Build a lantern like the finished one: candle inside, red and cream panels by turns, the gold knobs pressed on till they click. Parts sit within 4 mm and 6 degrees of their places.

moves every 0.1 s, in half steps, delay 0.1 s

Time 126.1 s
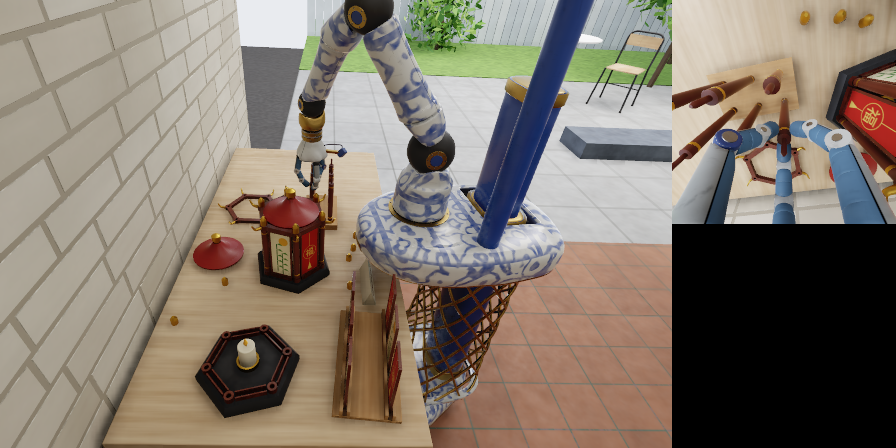C537 R488650504500600500436500423014t500486647i513508647m487508647e518525461

Rt500504498i496497497m505497497
Rt500509495i490494493m511494493
Rt500513492i484491489m517490489
Rt500513493
R500498500
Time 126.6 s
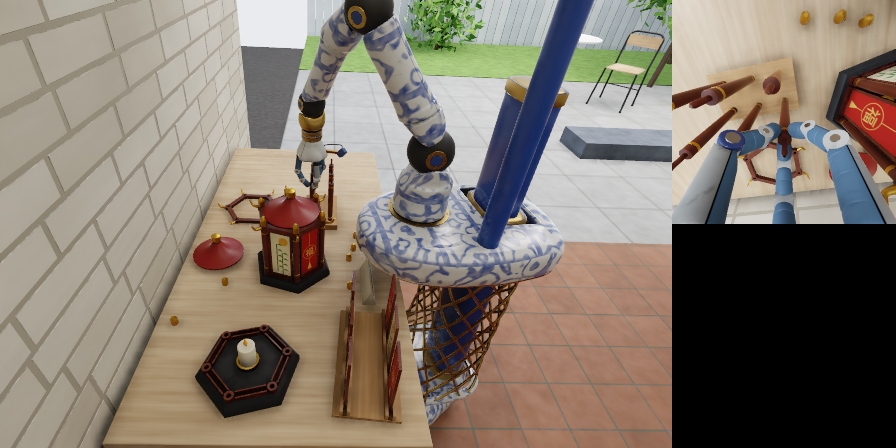C537 R488650504500600500436500423010t500488646i512507646m488507646e518525461

R500490500
R500478500
R500470500
R500468500e520488486
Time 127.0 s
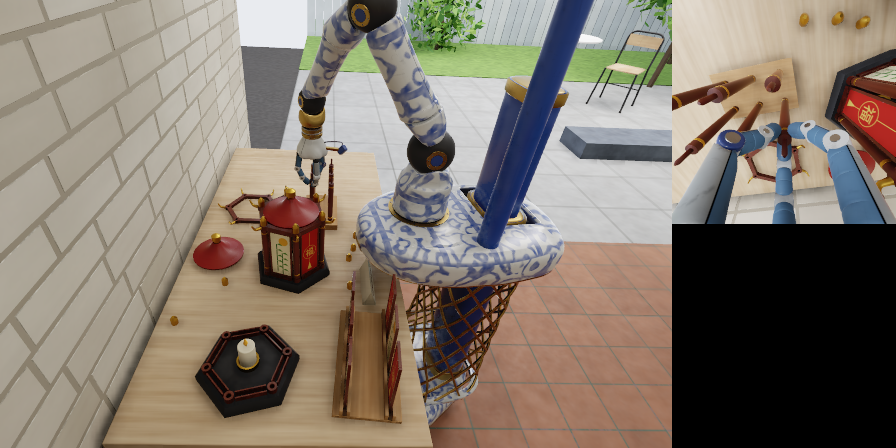C537 R488646504500600500436500423010t500488646i512507646m488507646e521523460

R500480500
hold
hold
R500498500
R499498498
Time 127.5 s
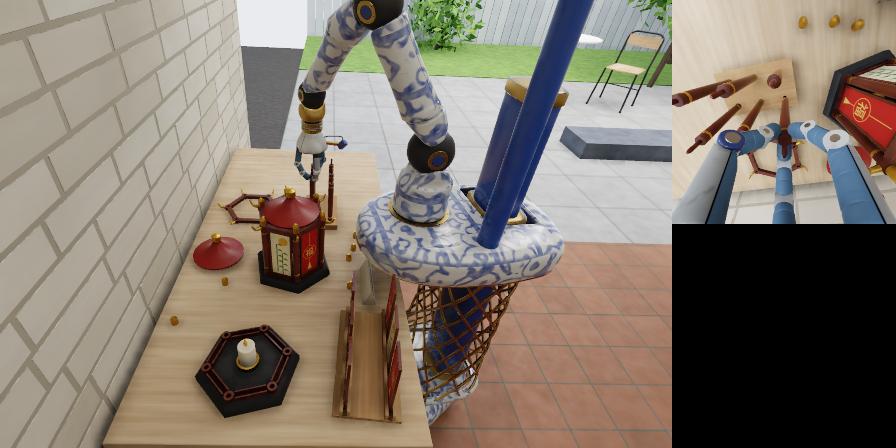C537 R488644504500600500436500423010t500488646i512507646m488507646e522523459

R496492489
R488482477
R470468462
R450460451
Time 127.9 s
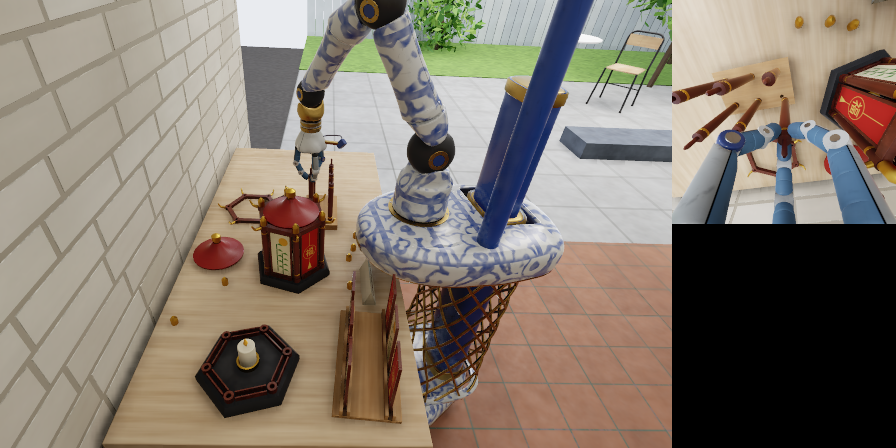C537 R486641501500600500436501423010t500488646i512507646m488507646e525521456

R427460448
R410464451
R402472453501500502500
R402480449499500503500e460526468
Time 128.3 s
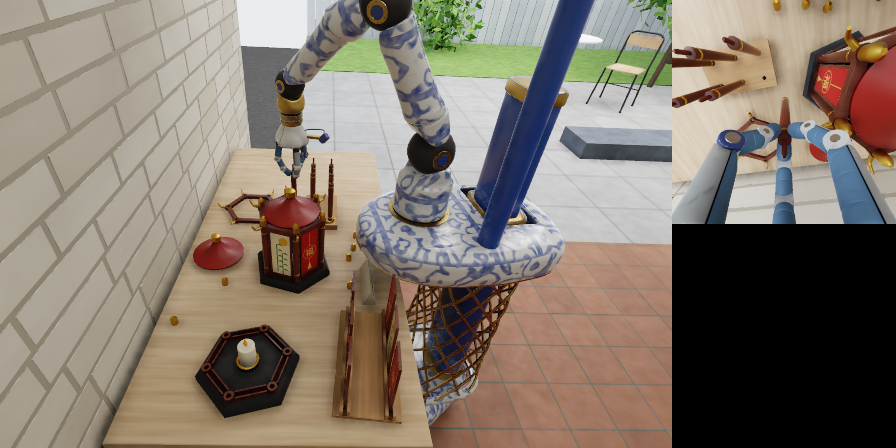C537 R473634492501600501436501423010t500488646i512507646m488507646e524522452

R407484441
R413488431
R424492422
R433494414
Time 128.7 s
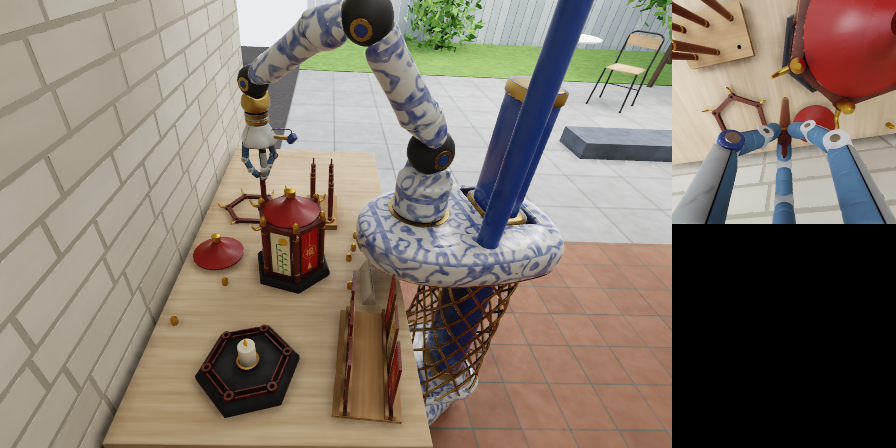C537 R453630479501600500436501423010t500488646i512507646m488507646e515528445

R446494404
R456494398
R467496394499500503500e498516453
R475498391
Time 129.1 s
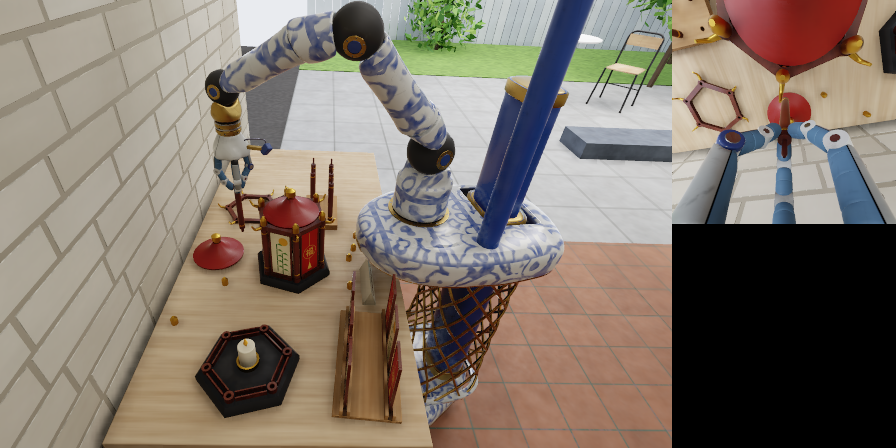C537 R441629459500600500436501423010t500488646i512507646m488507646e512532437

R486500390
R493500390
R499500389
R504500389
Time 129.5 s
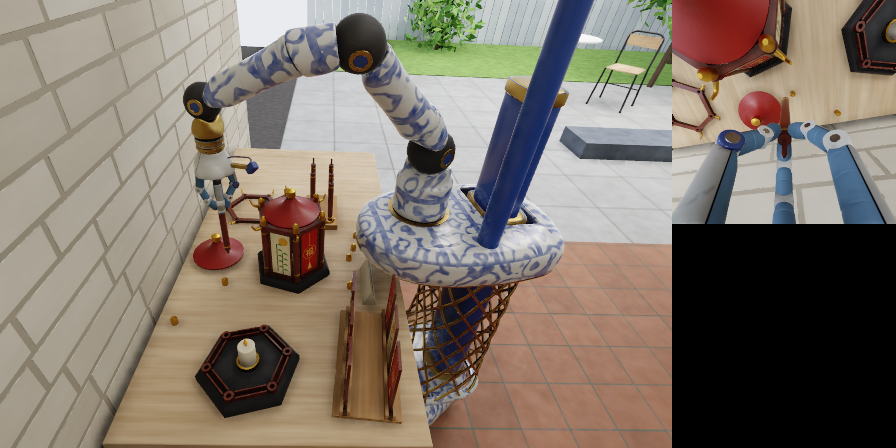C537 R437629432500600500436500424010t500488646i512507646m488507646e513536425

R511502389e516514453
R515502391499500503500e518516452
R519504391
R522504392
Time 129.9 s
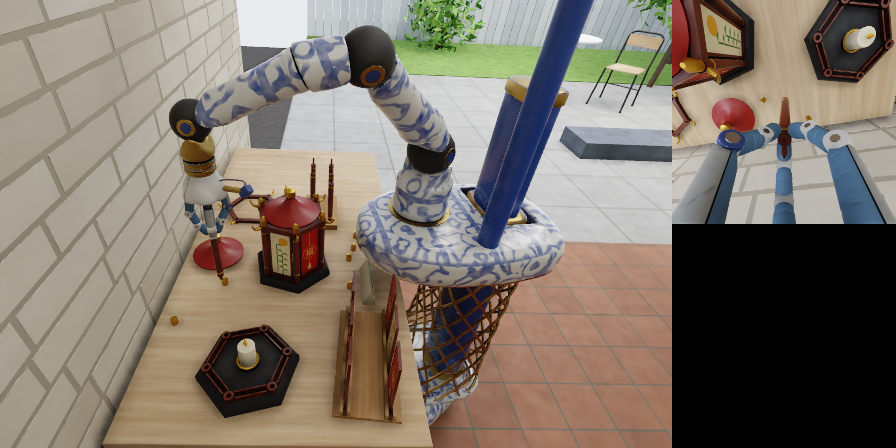C537 R439629408499600501436500424010t500488646i512507646m488507646e517539415

R525504392
R529508392
R532510393
R536512395e520528456
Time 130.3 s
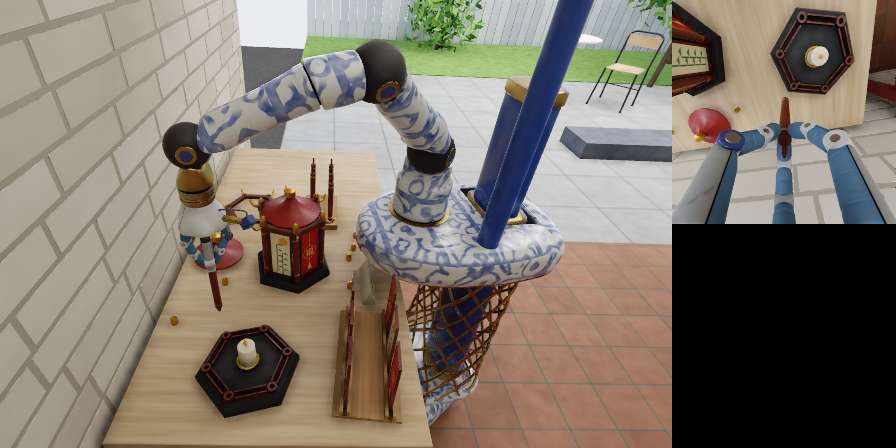C537 R444630388499600501435500424010t500488646i512507646m488507646e519542409

R537514397t500512494i485492492m516490490
R540518399
R537524413
R531526431
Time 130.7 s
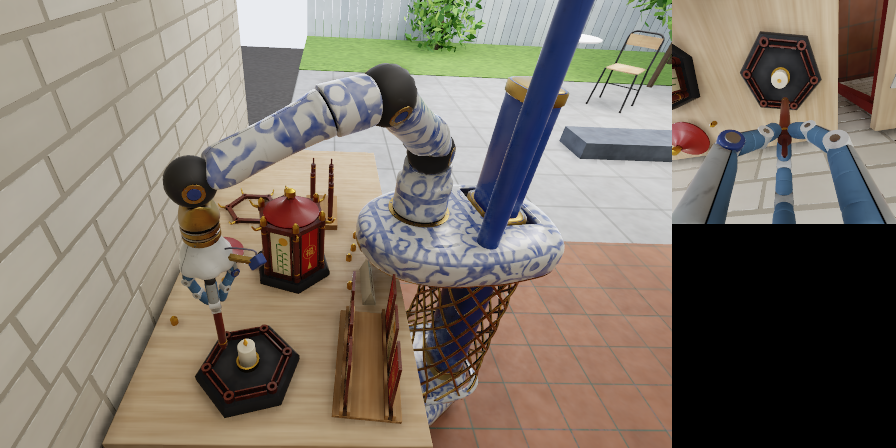C537 R452633366499600501435500424010t500488646i512507646m488507646e523549400

R520524456
R510520478
R505512492
R502504499
